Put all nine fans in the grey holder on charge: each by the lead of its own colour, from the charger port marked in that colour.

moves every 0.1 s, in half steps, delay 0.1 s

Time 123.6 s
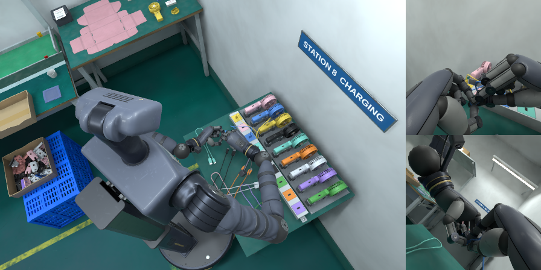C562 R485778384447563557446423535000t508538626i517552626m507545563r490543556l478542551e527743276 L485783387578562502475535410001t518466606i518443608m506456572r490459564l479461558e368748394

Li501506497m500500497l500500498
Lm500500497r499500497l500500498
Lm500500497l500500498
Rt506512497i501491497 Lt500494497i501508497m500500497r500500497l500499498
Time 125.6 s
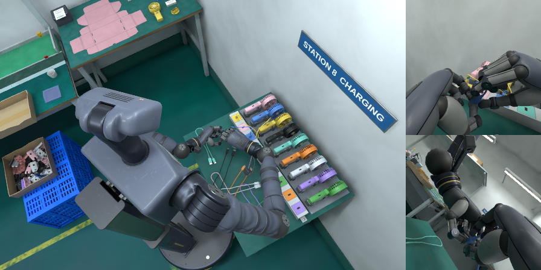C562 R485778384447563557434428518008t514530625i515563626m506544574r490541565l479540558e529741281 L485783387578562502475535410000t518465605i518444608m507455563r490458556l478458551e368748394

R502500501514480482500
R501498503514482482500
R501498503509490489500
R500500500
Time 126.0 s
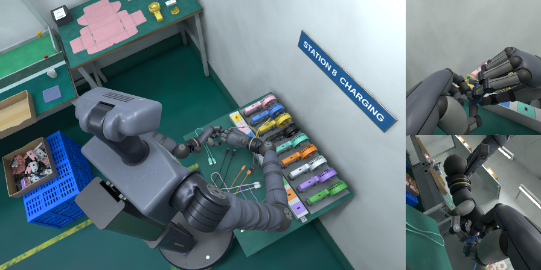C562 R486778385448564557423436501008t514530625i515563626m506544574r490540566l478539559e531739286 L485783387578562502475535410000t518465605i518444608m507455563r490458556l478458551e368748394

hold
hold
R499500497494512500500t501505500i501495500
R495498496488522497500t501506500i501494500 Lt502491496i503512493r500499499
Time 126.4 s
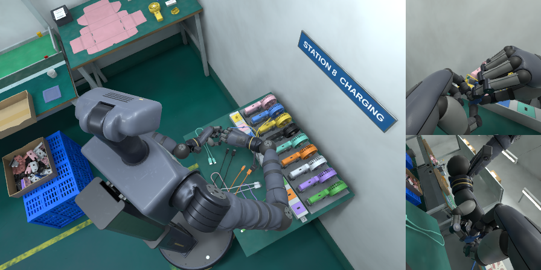C562 R486778385448564557422438499008t514530625i515563626m506544575r490540566l478539559e531739286 L485783387578562502475535410000t518465605i519444608m507455563r490458556l478458551e368748394

R495498496493516497500t500506500i500494500
Rt500506500i500494500 L501498498
Rt500505500i501494500
Rt500503499i501496499
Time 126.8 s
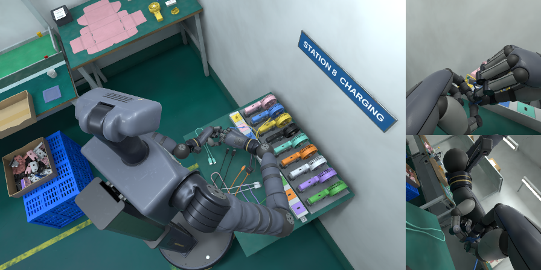C562 R485777384455568559421439510000t515537625i516557626m506544575r490540566l478539559e532739281 L485783387578562502475535410000t518465605i518444608m507455563r490457556l478458551e368748394

Rt501509497i502490497m500500499r500500499
R500500500t501514496i502485495m500500497r500500497l501500497
Rt501517495i502484495
Rm500500497r500500497
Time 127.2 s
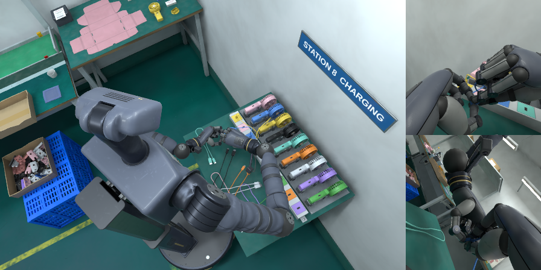C562 R485777384455568559421439510000t515537625i517553626m506544573r490540565l479539559e532739281 L485783387578562502475535410001t518465606i519444608m507455563r490457556l478458551e369748394

Rm500500497r500500497l501501497
Rm500500497r500500497
hold
Rm500500497r500500497l500500498
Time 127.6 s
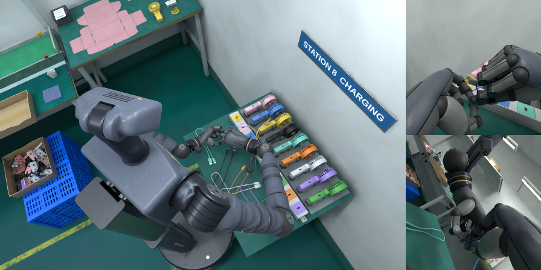C562 R486777384455568559421439510000t515538625i516554626m506544569r490540561l479540555e532739281 L485783387578562502475535410001t518465606i519444608m507455563r490457556l478458551e369748394

Lt501492497i502509495
Rm500500497r500501497l500501498 Lt500497499i500503498
Lt500501500i500499500
Rm500500497l500501499 Lt500502500i499498500
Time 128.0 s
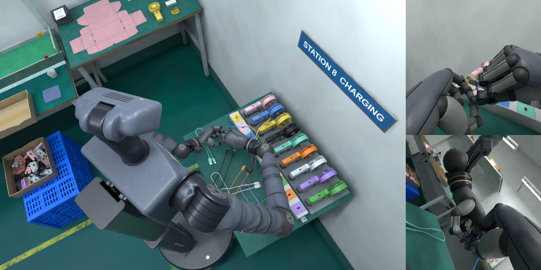C562 R486777384455568559421439510000t515538625i516554626m506544566r491540558l479540552e532739281 L485783387578562502475535410001t518465606i519443609m507455563r490457556l478458551e369748394

Rm500501498r499501499 Lt500504500i500498500
Lt501505501i500497499
Lt500505501i499493499m500501505r500502504l501502503
Rm500500499r500502499l500501499 Lt499502500m500501506r500501504l500501503
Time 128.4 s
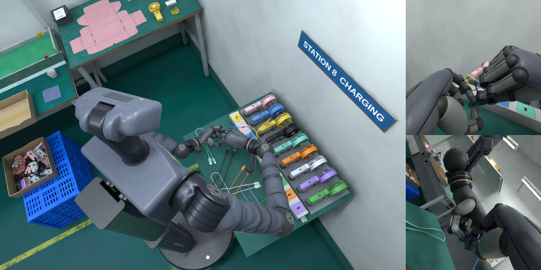C562 R486777384455568559421439510000t514538625i516554626m506545563r490541557l479541551e532739281 L485783387578562502475535410007t518470606i518440609m507455563r490457556l478458551e369748394

Lt499500500m500500506r500502507l500502505
Li500499500m500500506l500501503
L497500501m500500505r500500503
L487500505m500501504r500500502l501500502
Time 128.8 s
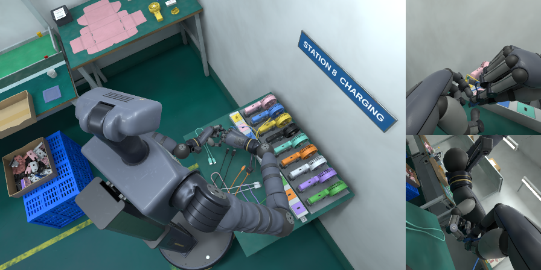C562 R486777384455568559421439510000t514538625i516554626m506545562r490543556l478542550e532739281 L485783387578562502475535410012t517472607i517434608m507456570r490460563l478460556e369748394

L476498510r500500502
L463496515l500500502
R500498500 L454492517r500500501l500500502
R507484499 L446490521e454466522
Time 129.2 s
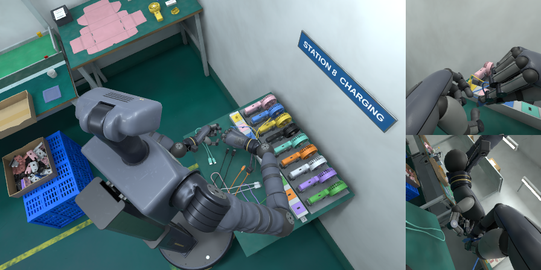C562 R486777384455568559421439510000t514538625i516554626m506545562r490543556l478542550e532739281 L480782389578562502475535410011t517471607i517434608m507457574r490460565l479460558e364746395

R519470501496504498500 L442488524e452460526
R532464511489514495500 L442488524e452458521
R540464523483522493500 L451488519e458462517
R544470529480526492500 L471492512
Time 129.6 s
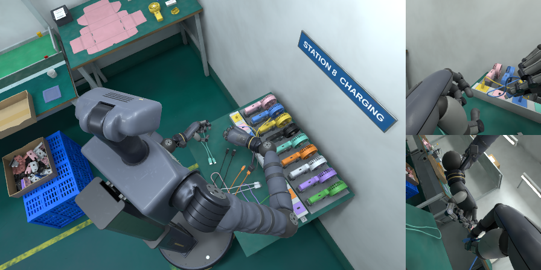C562 R490772385459571558421441516000t514538625i516554626m506545562r490543556l478542550e535735280 L468780394578562502475534410011t517471607i517434608m507457574r490460566l479460560e353737400

R544476534478528491500e541452517
R545482536478528491500
R547486539478528491500
R543488537476528490500
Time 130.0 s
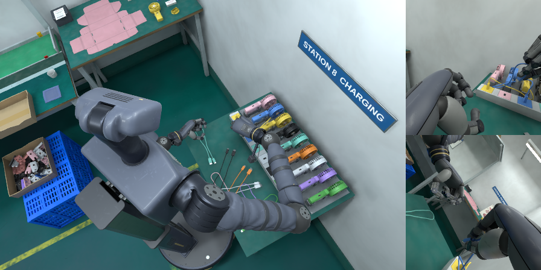C562 R500767392476582552423451541000t514538625i516554626m506545562r490543556l478542550e544725283 L464779395578562502475535410011t517471607i517434608m507457574r490460566l479460560e350734401

R542490539476528490500
R542494539478528491500
R544498540478528491500e520446550
R546500541478528491500
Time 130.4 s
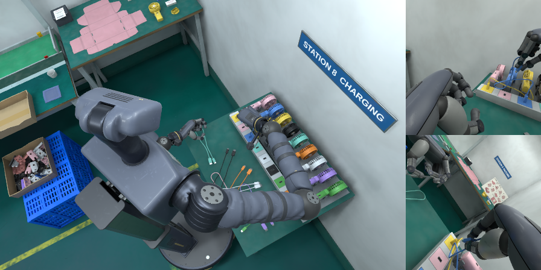C562 R510766401492591540431466564000t514538625i516554626m506545562r490543556l478542550e550714292 L464779395578562502475535410011t517471607i517434608m507457574r490460566l479460560e350734401

R544500540478528491500
R544504540476530490500t503516495
R544510540476530490500
R544516540478528491500
